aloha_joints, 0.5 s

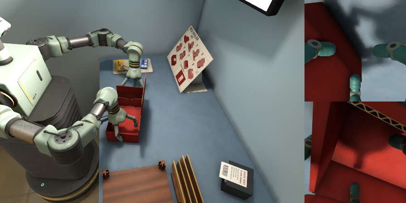R joints 94 24 -99 106 -137 101 149, 529 -88 44, 28 -7 -96, 14 99 -3, 108, tips 0 -62 146, 54 31 146, -53 31 146. L joints 85 40 -78 87 -110 100 103, 551 164 82, -2 -36 -93, 4 93 -36, 59, tips 0 36 137, 34 -20 139, -32 -18 137. Torso joints 288. Base. Camera 651 -631 870, 1 67 -74, 100 4 5
[1.475, 0.697, -1.370, 1.519, -1.920, 1.737, 1.805, 0.41, 0.000, 0.036, 0.137, 0.034, -0.020, 0.139, -0.032, -0.018, 0.137, 1.638, 0.424, -1.725, 1.843, -2.386, 1.761, 2.608, 0.76, 0.000, -0.062, 0.146, 0.054, 0.031, 0.146, -0.053, 0.031, 0.146, 0.288, 0.000, 0.000, 0.000]

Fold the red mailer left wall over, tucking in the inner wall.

[1.468, 0.665, -1.447, 1.531, -2.018, 1.734, 1.847, 0.22, 0.000, 0.023, 0.131, 0.016, -0.010, 0.131, -0.016, -0.009, 0.129, 1.638, 0.423, -1.726, 1.843, -2.387, 1.762, 2.609, 0.75, 0.000, -0.062, 0.146, 0.054, 0.031, 0.146, -0.053, 0.031, 0.146, 0.288, 0.000, 0.000, 0.000]
